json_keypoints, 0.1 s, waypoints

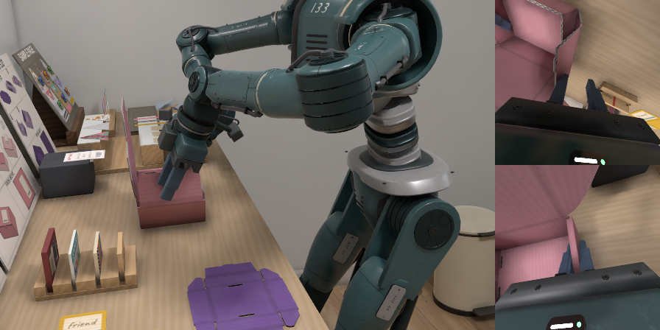R 458 -76 24, 70 2 -72, 2 -100 0, 9. L 439 163 101, 43 -24 -87, -5 96 -29, 35. Base. Camera 441 1186 451, -14 -94 -30, -99 16 -5
{"right": {"points": [374.6, -78.3, 109.7, 457.9, -61.4, 23.7, 458.5, -90.9, 23.6]}, "left": {"points": [387.3, 191.4, 205.2, 437.6, 189.3, 92.9, 440.5, 136.8, 108.5]}, "base": [0.0, 0.0, 0.000]}

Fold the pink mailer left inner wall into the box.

{"right": {"points": [372.3, -77.5, 100.7, 457.4, -61.2, 16.4, 458.0, -89.3, 16.3]}, "left": {"points": [390.0, 155.3, 187.2, 450.9, 152.0, 78.4, 453.6, 88.8, 103.0]}, "base": [0.3, 0.4, 0.000]}
